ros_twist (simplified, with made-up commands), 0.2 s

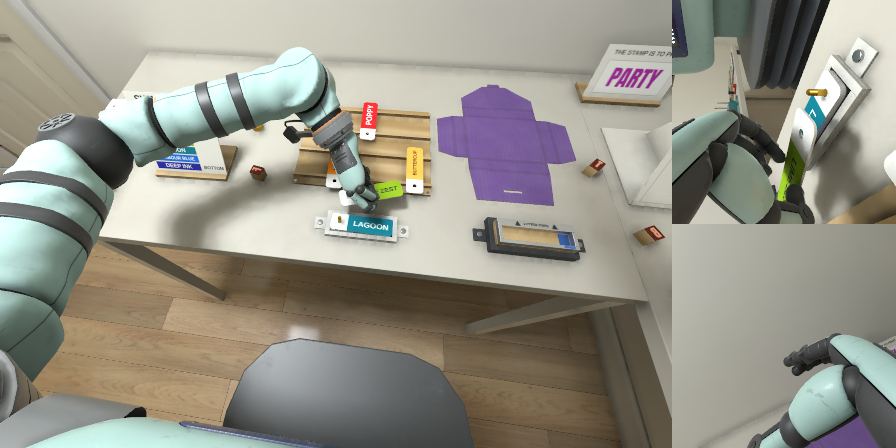R 488 -147 352, 58 70 -42, 78 -62 3, 81, tips 13 -10 103, 18 89 104, 3 90 105. L 450 -7 48, 14 -57 -81, 96 28 -2, 15, tips 14 -19 90, 14 -58 93, 5 -37 59. Base. Camera 183 10 459, 44 9 -90, 13 -99 -3

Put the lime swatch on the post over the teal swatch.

right_twist: {linear: {x: 0.000, y: 0.000, z: 0.000}, angular: {x: 0.00, y: 0.00, z: 0.00}}
right_gripper: {position: 0.081}
right_thumb: {thumb_x: 0.000, thumb_y: 0.000, thumb_z: 0.000}
right_index: {index_x: 0.000, index_y: 0.000, index_z: 0.000}
right_middle: {middle_x: 0.000, middle_y: 0.000, middle_z: 0.000}
left_twist: {linear: {x: -0.145, y: 0.029, z: 0.000}, angular: {x: 0.00, y: 0.01, z: -0.89}}
left_gripper: {position: 0.012}
left_thumb: {thumb_x: 0.000, thumb_y: 0.000, thumb_z: 0.000}
left_index: {index_x: 0.000, index_y: 0.000, index_z: 0.000}
left_middle: {middle_x: 0.000, middle_y: 0.000, middle_z: 0.000}
cmd_vel: {linear: {x: 0.000, y: 0.000}, angular: {z: 0.00}}
